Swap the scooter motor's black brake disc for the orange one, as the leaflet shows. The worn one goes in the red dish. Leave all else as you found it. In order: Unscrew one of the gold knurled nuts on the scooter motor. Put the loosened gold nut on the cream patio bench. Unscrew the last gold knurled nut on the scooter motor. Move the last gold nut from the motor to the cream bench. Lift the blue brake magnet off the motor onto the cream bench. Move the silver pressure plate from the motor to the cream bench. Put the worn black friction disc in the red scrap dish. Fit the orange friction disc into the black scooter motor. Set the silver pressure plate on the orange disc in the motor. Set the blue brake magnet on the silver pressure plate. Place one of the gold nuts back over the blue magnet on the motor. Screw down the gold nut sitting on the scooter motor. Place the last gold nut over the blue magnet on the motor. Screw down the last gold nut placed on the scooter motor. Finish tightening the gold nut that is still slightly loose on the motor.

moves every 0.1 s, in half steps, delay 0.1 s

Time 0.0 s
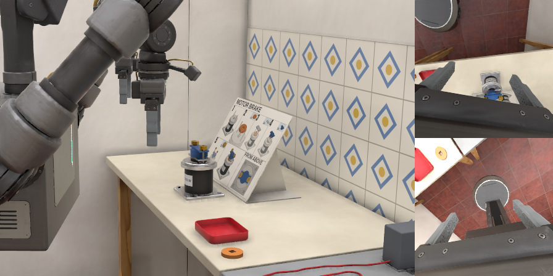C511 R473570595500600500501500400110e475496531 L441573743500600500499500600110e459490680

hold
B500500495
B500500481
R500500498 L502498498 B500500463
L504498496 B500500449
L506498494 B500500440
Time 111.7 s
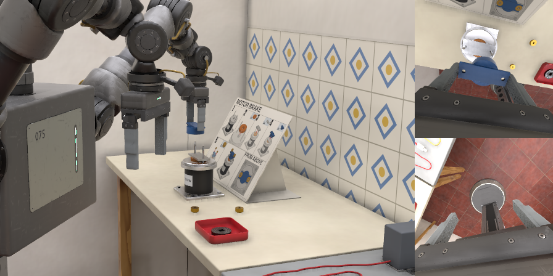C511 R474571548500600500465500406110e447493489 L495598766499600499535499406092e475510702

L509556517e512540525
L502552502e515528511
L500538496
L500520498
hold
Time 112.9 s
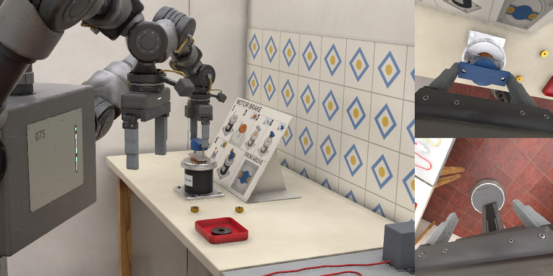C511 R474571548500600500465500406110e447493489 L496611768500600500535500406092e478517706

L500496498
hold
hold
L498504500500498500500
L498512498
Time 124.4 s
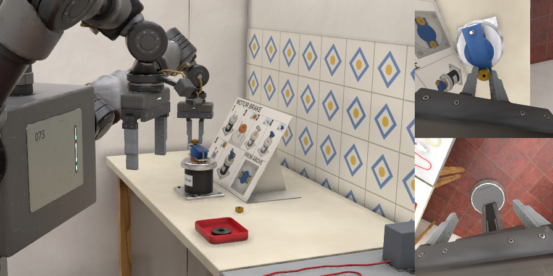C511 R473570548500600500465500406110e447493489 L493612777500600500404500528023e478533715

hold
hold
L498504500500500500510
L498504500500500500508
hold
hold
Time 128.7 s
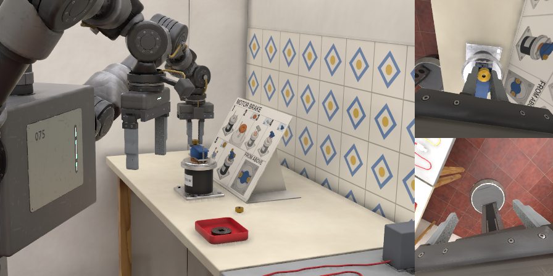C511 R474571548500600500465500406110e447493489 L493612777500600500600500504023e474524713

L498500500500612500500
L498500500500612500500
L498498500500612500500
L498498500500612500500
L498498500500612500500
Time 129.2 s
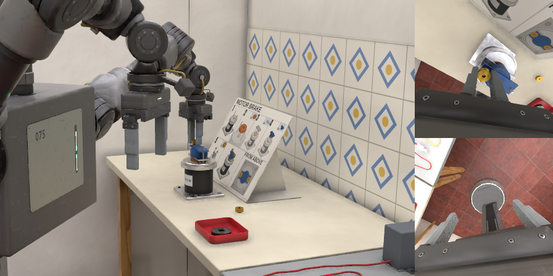C511 R474571548500600500465500406110e447493489 L493612777500600500552500414023e477530715

L498498500502614500500
L498498500502614500500e504508502
L498498500500612500500e498498500
L498498500500612500500e498498500
L498498500500614500500e502502498
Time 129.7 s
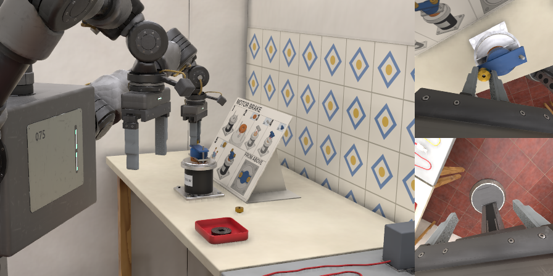C511 R474570548500600500465500406110e447493489 L493612777500600500450500414023e478533715

L498498500500614500500e500500498
L498498500500612500500e500498498
L498498500500612500500e502502498
L498498500500614500500e502498496
L498498500500606500510
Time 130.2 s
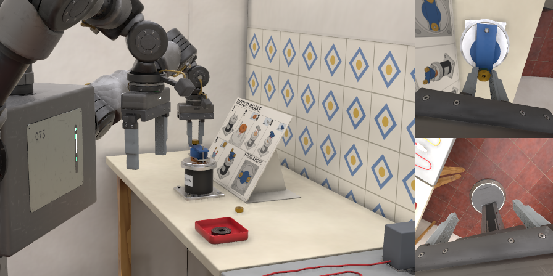C511 R474571548500600500465500406110e447493489 L493612777500600500401500512023e478533715

L498498500500566500508e502504500
hold
hold
L500500500500492500500
L502500500500454500500
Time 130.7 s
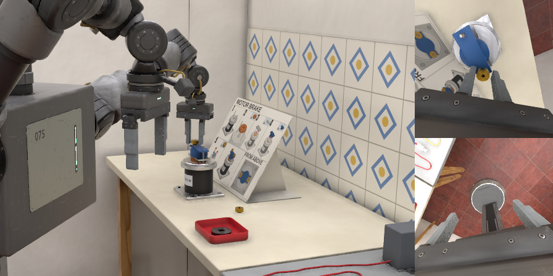C511 R473570548500600500465500406110e447493489 L493612777500600500404500529031e478534716

L502500500500410500500
L500498498500392500500
L500498498502388500500
L498498500502388500500
L500500500500388500500
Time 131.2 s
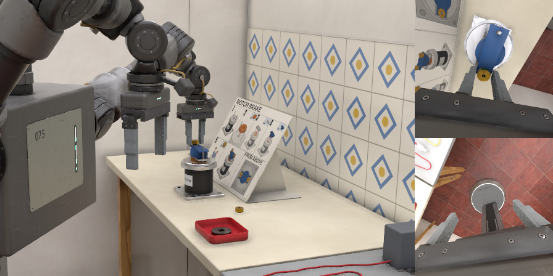C511 R473571548500600500465500406110e447493489 L493612777500600500421500439031e476528714

L502500500500388500500
L500500500500388500500e482474495
L498498500502388500500
L500498498502388500500
L500498498500390500500
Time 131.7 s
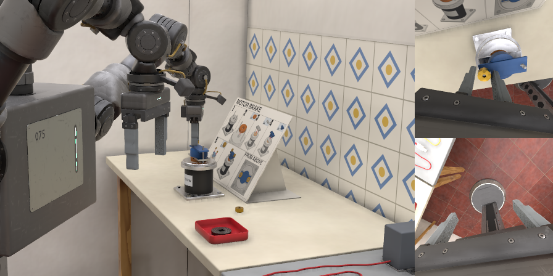C511 R473570548500600500465500406110e447493489 L493612777500600500515500401031e472522713

L500500500500390500500
L500500500500388502500
L500500500500388502500e498498500
L500498500500388500500e504500496
L500498500502388500500
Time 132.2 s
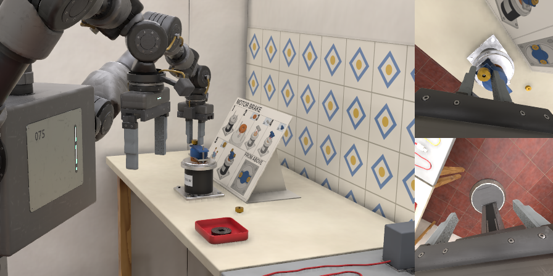C511 R473570548500600500465500406110e447493489 L493612777500600500593500464031e469520714

L500500498500388500500e500500498
L500500498500390500500
L498500500500388500500e502500500
L500498500500386500500e504500500
L498500500500388500500e502502500
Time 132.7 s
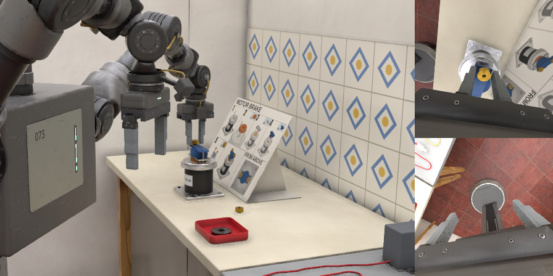C511 R473570548500600500465500406110e447493489 L493612777500600500577500564031e469520714

L500500498500390500500e498500500
L500498500500386500500e498500500
L500498500500388500500e498500502
L500500500500388500500
L500500498500396500480
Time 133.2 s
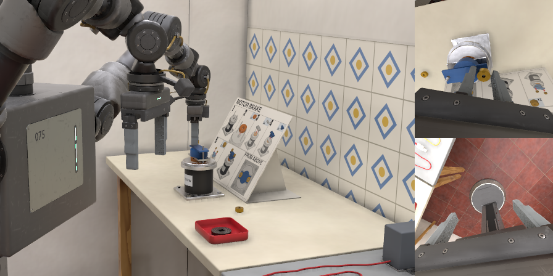C511 R473570548500600500465500406110e447493489 L493612777500600500482500598031e468520714

L500500498500436500500
L500498500500478500500
L500498500500496500500
hold
hold
hold
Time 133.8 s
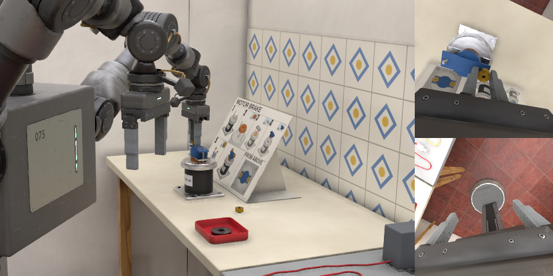C511 R473570548500600500465500406110e447493489 L493612777500600500455500589023e466519715

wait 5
L502498500500546500500
L502498500500592500500
L500498500500610500500
L500498500500612500500
L500498498500610500500
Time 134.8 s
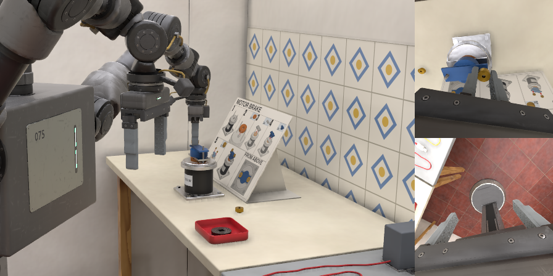C511 R473570548500600500465500406110e447493489 L493612777500600500518500598023e470521714

L500498498500610500500
L500498498500610500500
L500498498500610500500
L500498498500610500500e520526503
L500498498500610500500
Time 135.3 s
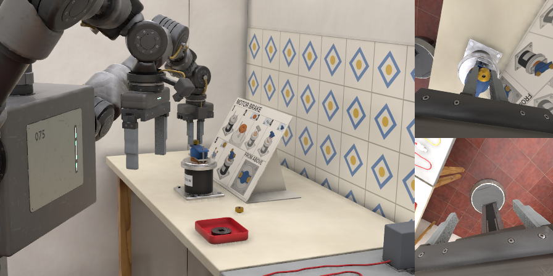C511 R473570548500600500465500406110e447493489 L493612777500600500594500534022e475526713

L500498498500610500500
L500498498500610500500
L498498500500610500500
L498498498500610500500
L498496498500610500500e504514504
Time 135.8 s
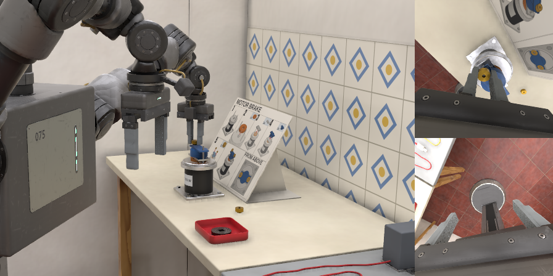C511 R474570548500600500465500406110e446493489 L493612777500600500577500436022e478533715

L500496498500610500500e500504502
L500496498500610500500e498500502
L500498498500610500500e500498500
L498498498500610500500e500498500
L498498500500608500500e498500500
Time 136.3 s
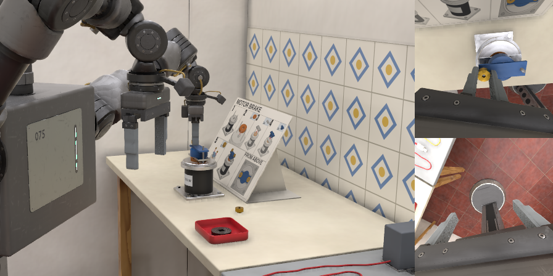C511 R473570548500600500465500406110e447493489 L493613777500600500484500401022e479533715

L498498500500610500500e498500500
L498496500500610500500e500500500
L500496500500610500500e500500500
L500498500500610500500e498498500
L500498500500610500500e498498500
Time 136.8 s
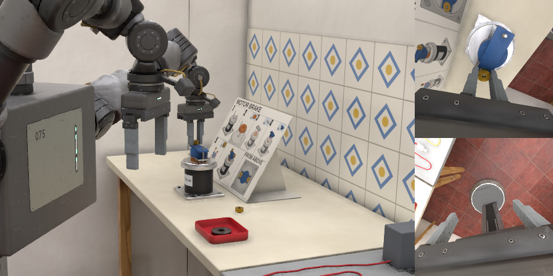C511 R473571548500600500465500406110e447493489 L493613777500600500407500463022e479533715

L500498500500604500510e500500500
L500498500500566500509
hold
hold
L498498498500492500500
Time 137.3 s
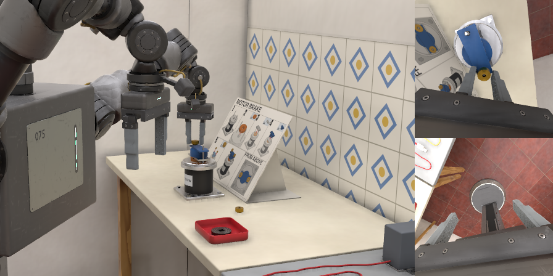C511 R473571548500600500465500406110e447493489 L493612777500600500403500523031e479534715

L498498498500452500500
L500500500500410500500
L500500500500392500500
L500498498500388500500
L500498498500388500500
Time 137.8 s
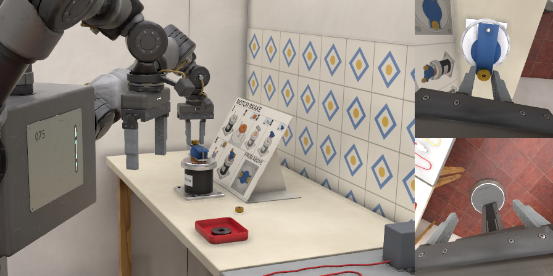C511 R473571548500600500465500406110e447493489 L493612777500600500414500448031e477529714

L500500500502388500500
L500500500502388500500
L500498500500388500500e480474497
L500498498500390500500
L500498498500388500500
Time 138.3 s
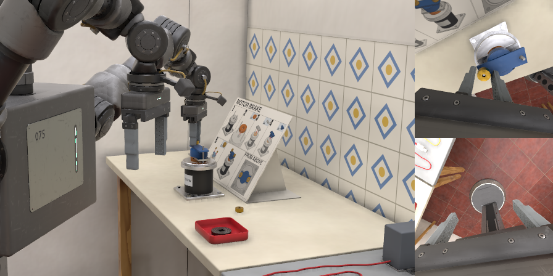C511 R474571548500600500465500406110e447493489 L493612777500600500493500400031e472522713

L500500500500390500500
L500500500500388500500
L500500500500390502500e494494496
L500498500502388502500
L500498500502388502500e502498498
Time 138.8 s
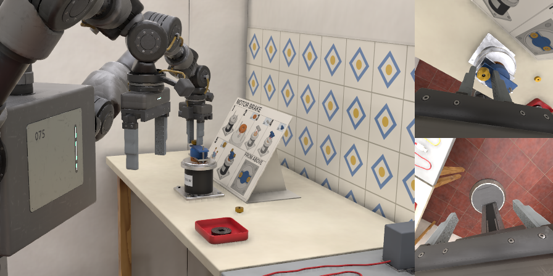C511 R473571548500600500465500406110e447493489 L493612777500600500583500444031e469520714

L500498498500388500500e504502500
L498500500500388500500
L500500500500386500500e500500500
L500500500500388500500e504502500
L498500500500390500500e502502500
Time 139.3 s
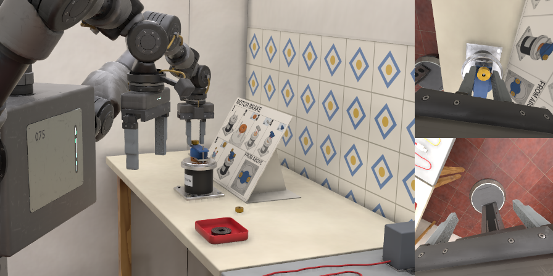C511 R473570548500600500465500406110e447493489 L493612777500600500589500545031e469520714

L500500498500390500500e500500500
L500500500500388500500e500500500
L500498500500386500500e498500500
L500500500500386500500
L500500498500388500500e490496503
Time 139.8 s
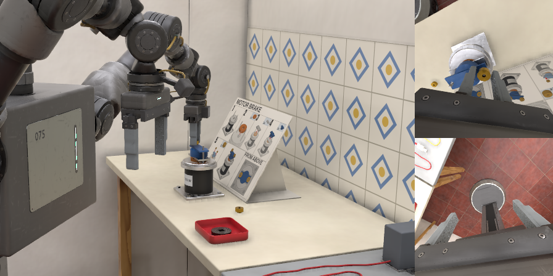C511 R473571548500600500465500406110e446493489 L493612777500600500505500600031e468520714

L500498498500396500480
L500498500500436500500
L500500500500476500500
hold
hold
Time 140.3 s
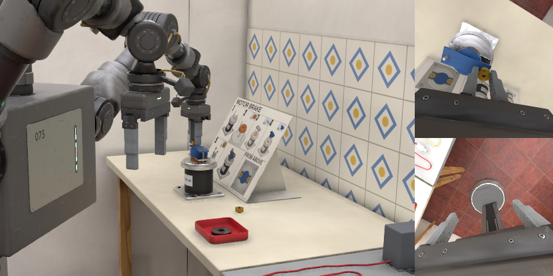C511 R473570548500600500465500406110e447493489 L493612777500600500446500584022e466519715

hold
L500500498500548500500
L500500498500594500500
L500500498500612500500
L500500498500612500500
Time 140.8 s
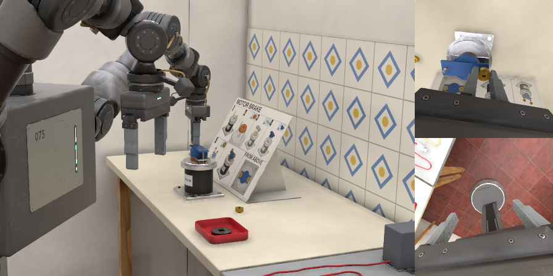C511 R473571548500600500465500406110e447493489 L493612777500600500499500600022e469520714

L500500500500614500500
L500500500500612500500
L500500500500612500500
L500500500500612500500
L500500500500612500500
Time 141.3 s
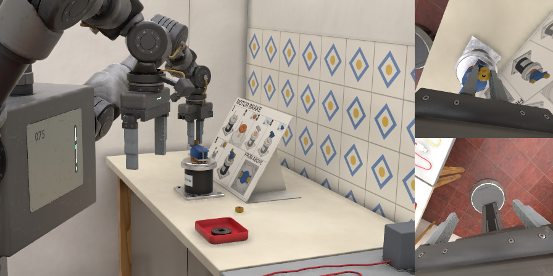C511 R473570548500600500465500406110e447493489 L493612777500600500587500549022e474524713

L500500500500610500500
L500500500500612500500
L500500500500610500500
L500500500500612500500
L500500500500612500500
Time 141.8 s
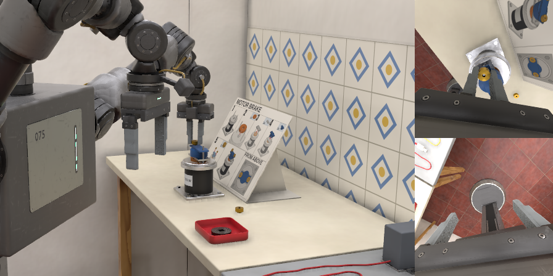C511 R473570548500600500465500406110e447493489 L493612777500600500586500449022e478531714

L500500500500612500500
L500500500500612500500e502510504
L500500500500612500500e500500500
L500500500500610500500e498498500
L500500500500612500500e500500500
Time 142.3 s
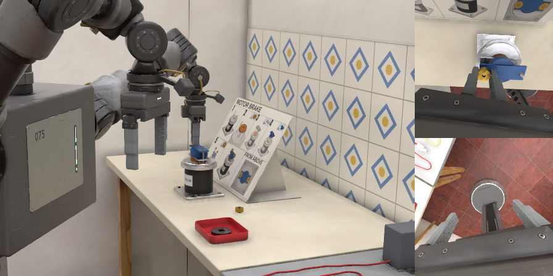C511 R473571548500600500465500406110e447493489 L493612777500600500497500400022e479533715

L500500500500612500500e500500500
L500500500500614500500e498496500
L500500500500612500500e498498500
L500500500500612500500e500500500
L500500498500612500500e500502502
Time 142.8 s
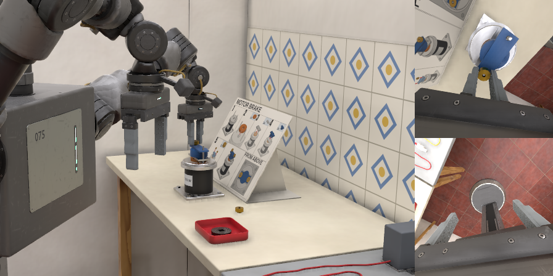C511 R473570548500600500465500406110e446493489 L493612777500600500412500453022e479533715

L500500498500614500500e498500504
L498500500500604500500e498502502
L498500500500564500500
hold
L500500498500504500500
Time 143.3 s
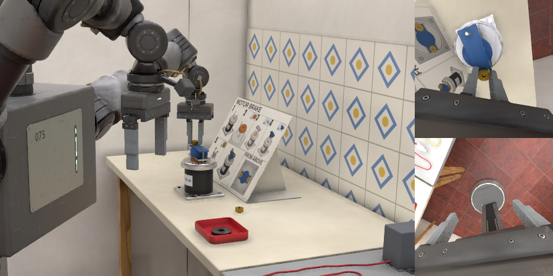C511 R474571548500600500465500406110e447493489 L493612777500600500403500523022e479534715

hold
hold
L498500498500500500516
hold
hold
hold
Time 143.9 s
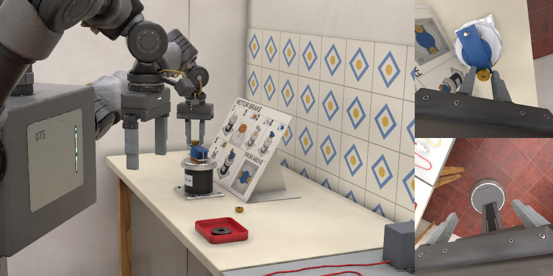C511 R473571548500600500465500406110e447493489 L493613777500600500403500523038e479534715

hold
hold
L502476500e490480499
L504454496500494500504e485460491
L516446471500470500500
L532452444500442500500
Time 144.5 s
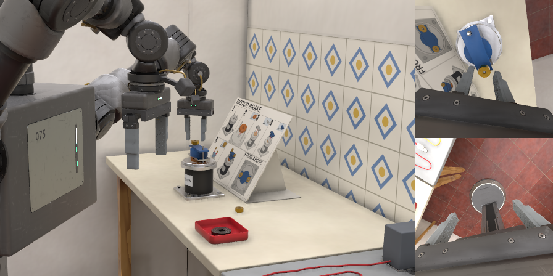C511 R473570548500600500465500406110e447493489 L494607776500600500402500518038e478527712

L548468420500420502500
L558490410500406502500
L556512410500400500500
L550528416500398500500e535468433
L545544423498398500500
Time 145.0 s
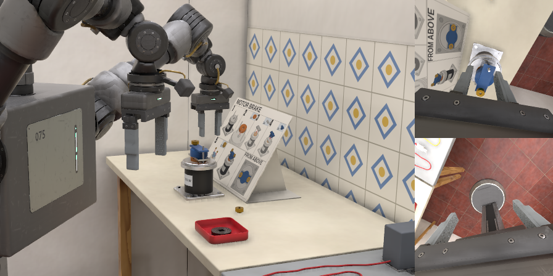C511 R474571548500600500465500406110e447493489 L507603754500600501419500441042e491514691

L541554429500398500500
L539562435500400500500
L540566437500400500500
L538572439500398500500e515510489
L536576441500398500500
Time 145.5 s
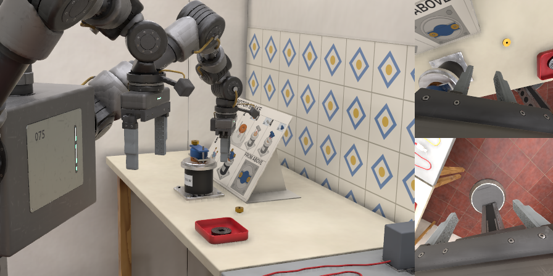C511 R474571548500600500465500406110e447493489 L518620736499600500502500400042e498515684

L534584441500398498500
L534590445502402500500
L525584458502424500500
L518572473500450500500
L507540487500476498500
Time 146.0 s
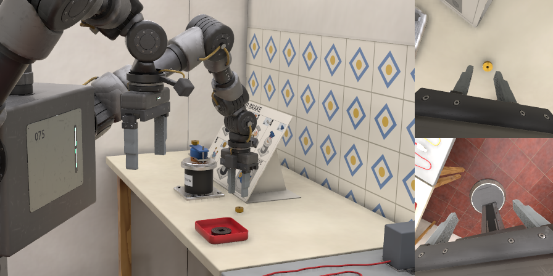C511 R474571548500600500465500406110e447493489 L526643722499600500575501434042e504526685

hold
L498498498
hold
L502502500
L500518500
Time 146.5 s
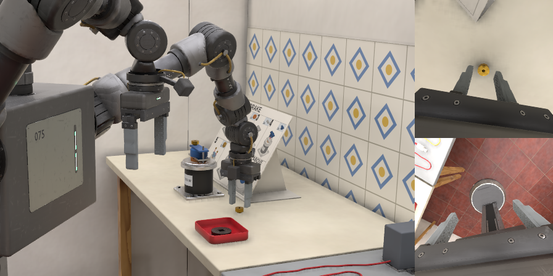C511 R473570548500600500465500406110e447493489 L527646721500600500579500439042e504527685

L498532500
L498524500
hold
hold
L498498500500500500469
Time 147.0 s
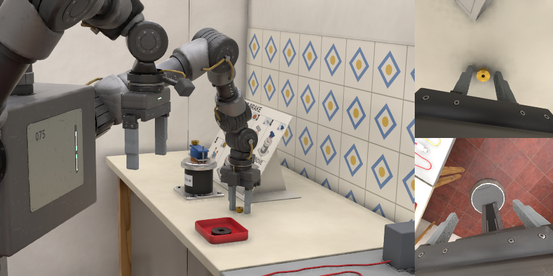C511 R474571548500600500465500406110e447493489 L527651721500600500579500439042e505530686

hold
hold
hold
hold
hold
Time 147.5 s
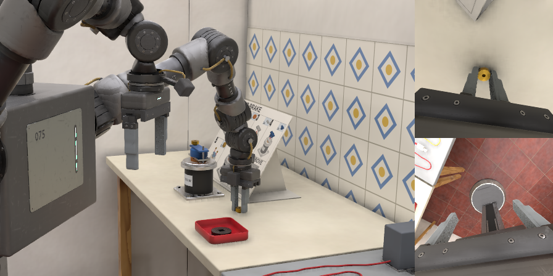C511 R473570548500600500465500406110e447493489 L527651721500600500579500439022e505530686

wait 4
L500502500
hold
hold
hold
L496474504500484500500
L491444511500464500500
L482422523500436500500
L473414536500412500500
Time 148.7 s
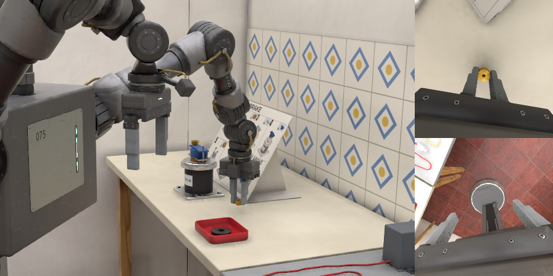C511 R474571548500600500465500406110e447493489 L525641724500600500593500462022e500522687

L467418543500400500500
L467428544500398502500
L469434546498398502500
L469434544498398500500
L467436544500398500500e459470509
